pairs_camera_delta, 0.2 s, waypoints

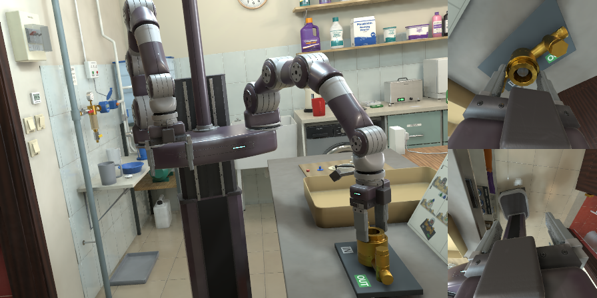R -143 52 1148, 11 97 20, -97 15 -19, 94. L 360 199 1016, 11 97 20, -80 21 -57, 67. Base. Camera 1394, -11 -97 -20

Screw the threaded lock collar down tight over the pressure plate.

R: position x=+0 y=+0 z=+0 | L: position x=-1 y=+0 z=-1 rotation rx=-1.6 ry=-14.6 rz=-2.9 | base forward=+0 left=+0 turn_left=+0.0
